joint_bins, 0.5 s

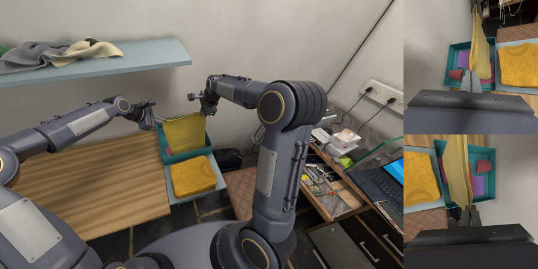R joints -19 31 -20 81 -2 46 88, 612 -187 1096, 41 15 -90, 91 2 42, 3. L joints 11 42 40 81 -24 41 -71, 608 19 1098, 36 -56 -75, -91 -1 -42, 2. Torso joints 557. Base. Camera 50 -22 1570, 65 -19 -73, -28 -96 0

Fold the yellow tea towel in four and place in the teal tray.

137 147 131 120 133 105 122 14 125 147 119 115 118 114 122 5 128 128 128 128
